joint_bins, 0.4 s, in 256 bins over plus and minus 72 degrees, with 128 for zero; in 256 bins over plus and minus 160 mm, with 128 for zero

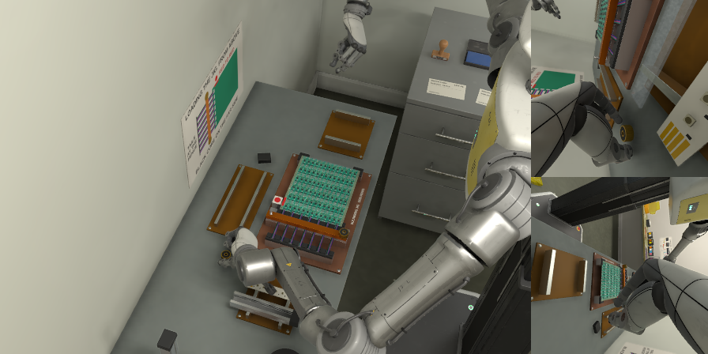R joints 31 87 -45 96 142 -68 -147, 513 -426 211, 48 43 -77, -67 74 0, 3, tips 16 37 135, 17 65 136, 7 47 80, -11 43 71. L joints 36 48 -69 93 50 -15 -49, 658 167 19, 64 -5 -77, 6 100 -2, 24, tips 14 -23 134, 16 -78 136, 7 -47 80, -11 -43 71. Torso joints 821. Base. Camera 318 1043 1465, 17 -62 -77, -96 -28 1

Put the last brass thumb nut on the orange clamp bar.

128 128 128 128 128 128 128 8 128 128 128 128 128 128 128 128 128 128 128 128 128 128 128 128 128 128 128 47 128 124 128 128 131 128 128 128 128 128 128 128 128 128 128 128
